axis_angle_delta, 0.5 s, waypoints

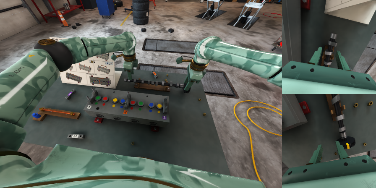R 526 -192 132, -1 0 -100, 100 -9 -1, 44. L 584 144 107, -1 1 -100, 100 -1 -1, 45. Base. Camera 134 10 530, 59 9 -80, 15 -99 0

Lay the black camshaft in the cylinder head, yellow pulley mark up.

right position: 7.1 4.8 -2.6; rotation: 0.07 -0.24 0.97 4.7
left position: 1.4 -0.2 -0.4; rotation: 0.07 -1.00 0.05 0.7
base: 0.0 0.0 0.0
